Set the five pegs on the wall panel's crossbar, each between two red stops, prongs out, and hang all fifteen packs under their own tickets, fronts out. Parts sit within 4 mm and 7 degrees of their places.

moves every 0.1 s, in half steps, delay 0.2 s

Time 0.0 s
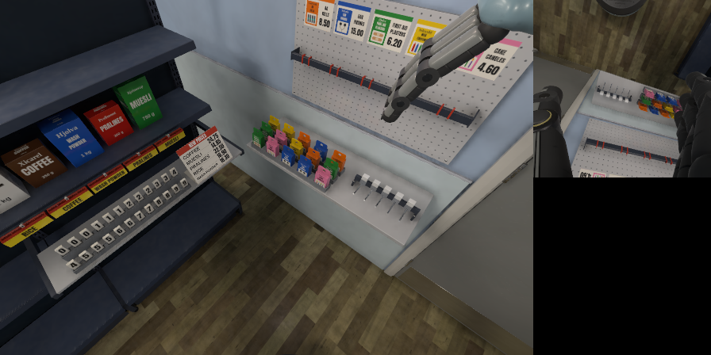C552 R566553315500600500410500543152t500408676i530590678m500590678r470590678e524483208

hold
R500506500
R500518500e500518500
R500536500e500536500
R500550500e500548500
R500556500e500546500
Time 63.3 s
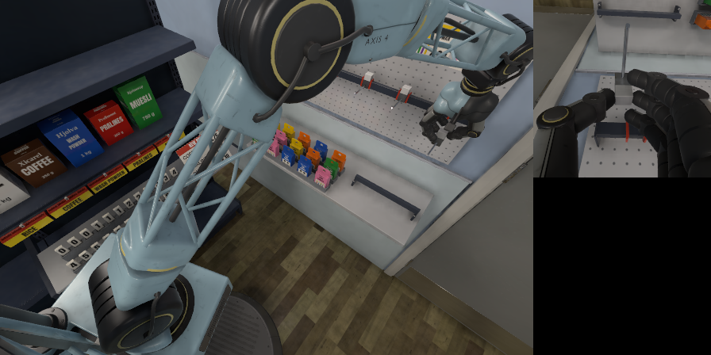C552 R623618383522594525426499568019t500480675i530514676m500522678r470515677e504529320

R543456577m500491497
R544482574t500504499m500492498
R538500557i500501500m500493498r500501500
R523504533t500503499
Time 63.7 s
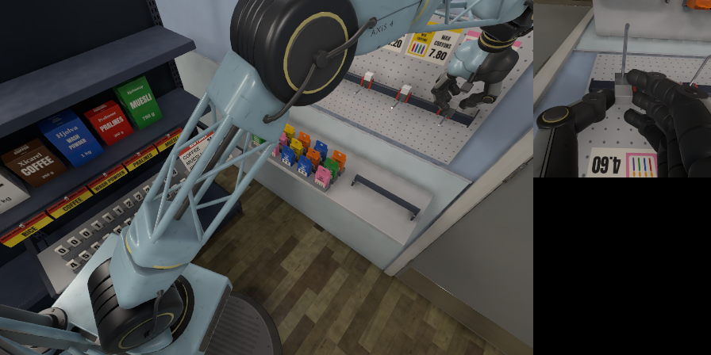C552 R627602395522594525426499567019t500479675i530514677m500522679r470514677e509535325

R509502513i500501501
hold
Rm500492497
R500500500
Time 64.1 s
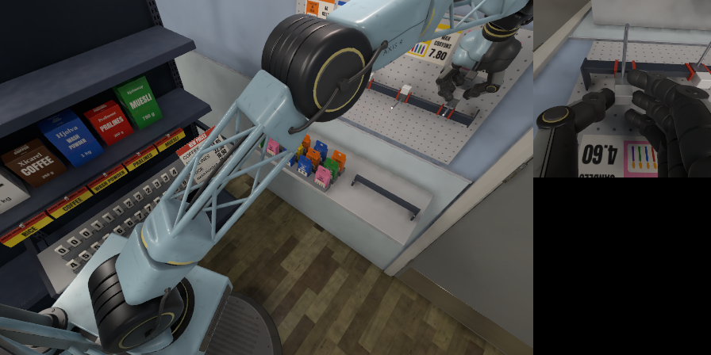C552 R633602403522594525426499567020t500479676i530515677m500522679r470515677e516545331

Rm500493498
R500502500501500502500
R501506502503498505500
R501510502504498507500
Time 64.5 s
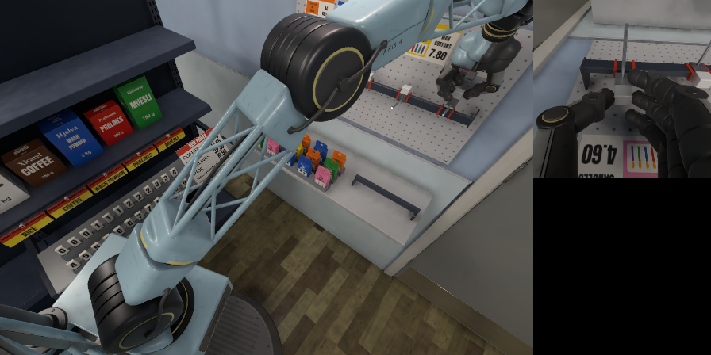C552 R632602403522594525426499567020t500479676i530515678m500522678r470515677e516544331

R503514501504498504500
R500516500
R498518501501500502500
R498524501e497502508
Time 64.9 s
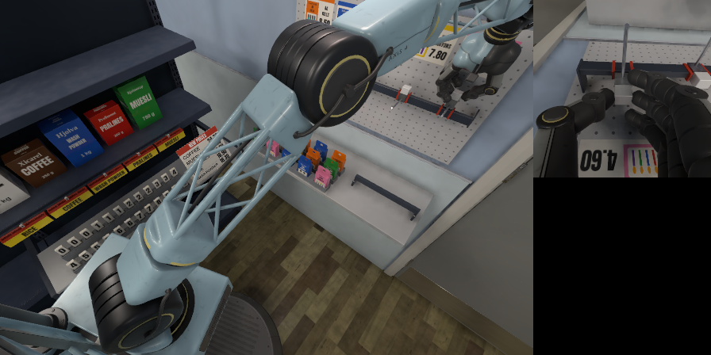C552 R633604403519594528425495566020t500479676i530515678m500522678r470515677e518546330

R498530501
R498528501
R499522498t500502499m500494498
R502516499t500501500m500498499
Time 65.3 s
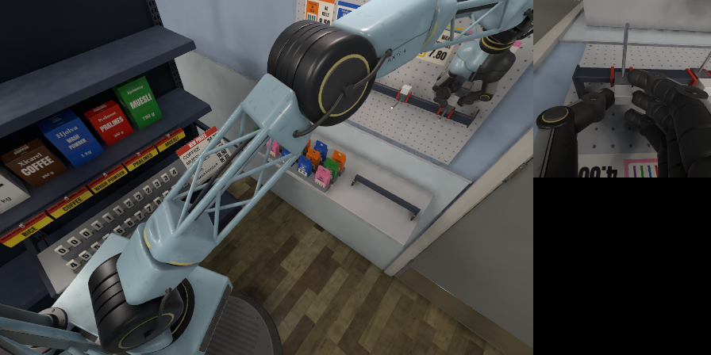C552 R632608404518594528425494566020t500479676i530515678m500522678r470515677e518546331

Rt500499500m500501500
Ri500501500r500501500
Rt500499500i500502500m500501500r500502500
Rt500499500m500501500
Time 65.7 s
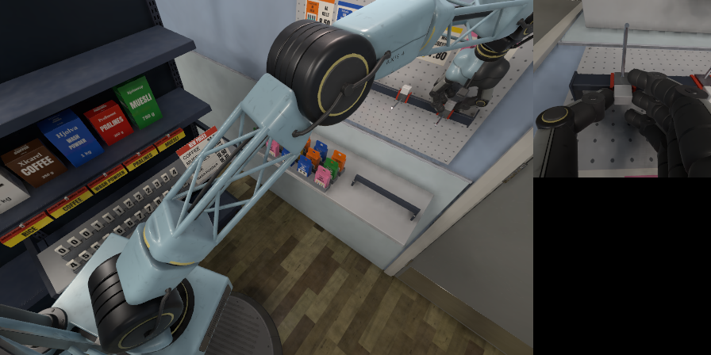C552 R632612404518594528425494566021t500478676i530515678m500523678r470515677e518546331

Rt500497500i500504500m500503500r500504500
Rt500495500i500508501m500505500r500507501
Rm500503500r500507501
Ri500506500m500501499r500506501
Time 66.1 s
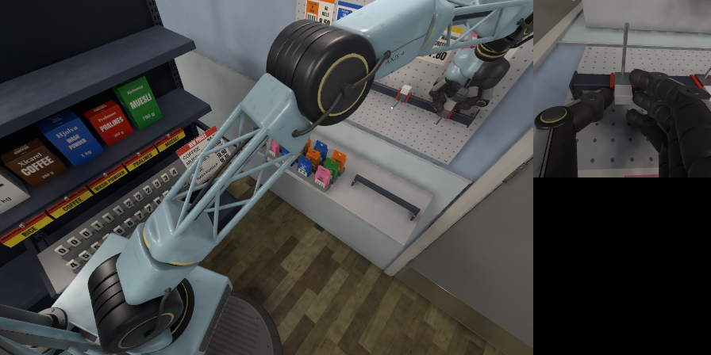C552 R633612404518594528425495566025t500476676i530518678m500525679r470518677e518546331

Rm500498500
hold
Ri500501500m500499500
hold
hold
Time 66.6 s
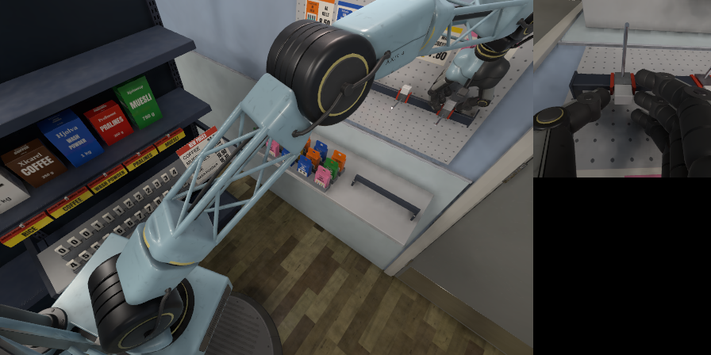C552 R633612404518594528425495566030t500472676i530525678m500526678r470525678e518546331

R497480499
R495464494t500498500i500502500m500502500r500502500
R484456481t500495500i500506500m500505500r500506500
R472468467t500492500i500509500m500508500r500509500
R453478447t500489500i500511500m500511500r500511500e441430471
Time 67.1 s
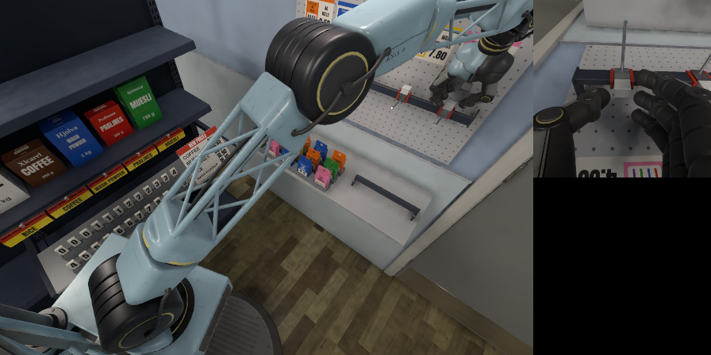C552 R632607403518594528425495566031t500472676i530526678m500526678r470526678e517545330

R436486429t500488500i500511500m500512500r500512500e422414461
R427488420500502496500t500490500i500509500m500509500r500509500e411408451
R428490420501506493500r500506500
R432496427503508487500
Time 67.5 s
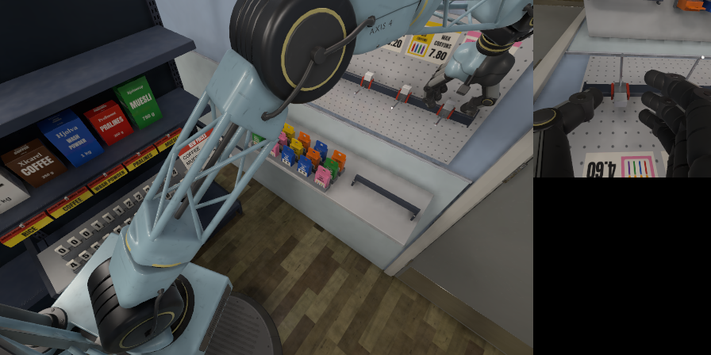C552 R622603392518594529425495566054t500461676i530538678m500538678r470538678e507533325

R435502437504508482500
R434506444505506479500m500501500
R430516454507506474500
R428530464510504470500
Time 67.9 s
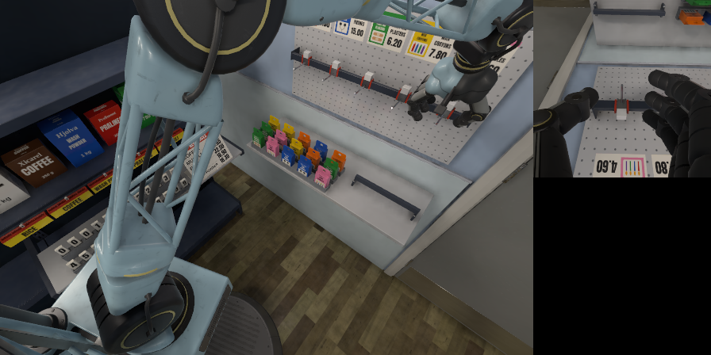C552 R608603378530590530428500570061t500456676i530542678m500541678r470542678e487516313

R428544482511502468500
R435550495511500468500
R448548504508498471500
R461540506506496477500
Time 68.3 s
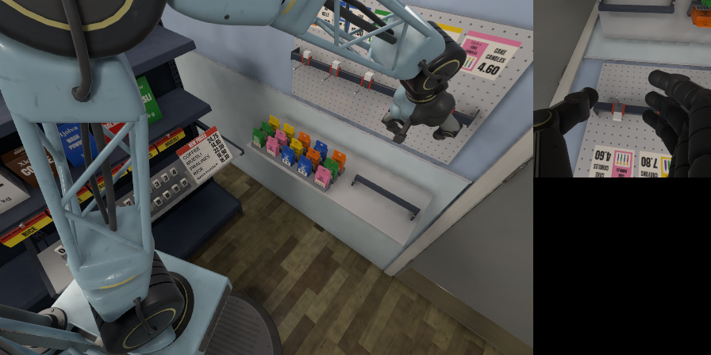C552 R594609372549580535431510572062t500456676i530542678m500542678r470542678e469506302

R469534509508496480500
R473534509507498483500
R476530505505498484500
R478524509504496487500
